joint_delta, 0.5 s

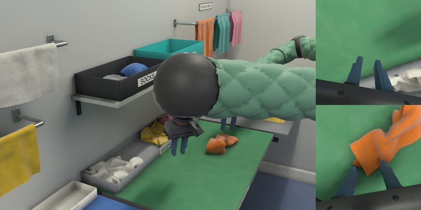R joints 84 60 -102 127 79 -68 100, 594 -216 62, 3 19 -98, 53 83 18, 46. L joints 110 52 -124 126 82 -61 34, 647 206 127, 15 -9 -98, 64 77 3, 24. Torso joints 651. Base. Camera 206 1148 684, 46 -82 -34, -88 -48 -1

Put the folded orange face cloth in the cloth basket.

R503497479497485515338500 B500500500
